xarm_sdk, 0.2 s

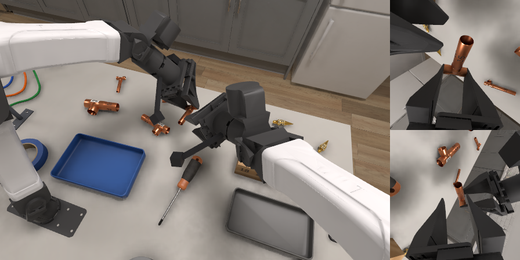R 349 8 128, 53 63 -58, 19 57 80, 40. L 417 35 111, 29 -56 -78, 4 82 -57, 38. Camera 58 -100 579, 52 17 -84, 33 -95 0
right.set_servo_cartesian([348.5, 7.7, 128.2, 125.8, 10.4, 147.3])
right.set_gripper_position(453)
left.set_servo_cartesian([417.2, 34.6, 111.0, -143.7, 14.9, -172.3])
left.set_gripper_position(426)

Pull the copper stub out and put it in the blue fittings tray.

right.set_servo_cartesian([354.1, 17.8, 121.2, 125.1, 9.9, 146.7])
left.set_servo_cartesian([417.2, 34.8, 110.8, -143.8, 14.9, -172.3])
left.set_gripper_position(310)
